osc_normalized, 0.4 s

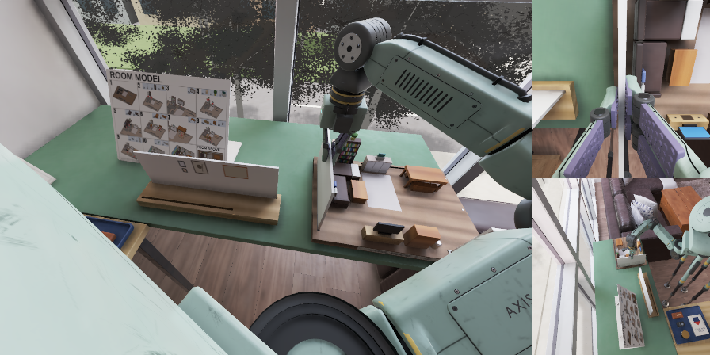R 635 128 165, -2 -1 -100, 41 -91 0, 5. Base. Head 34 48. Camera 221 44 514, 55 37 -74, 56 -83 0

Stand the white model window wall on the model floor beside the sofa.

[0.021, 0.005, -0.041, 0.004, -0.005, 0.000, 1.00, 0.000, 0.000, 0.000, 0.000, 0.000]
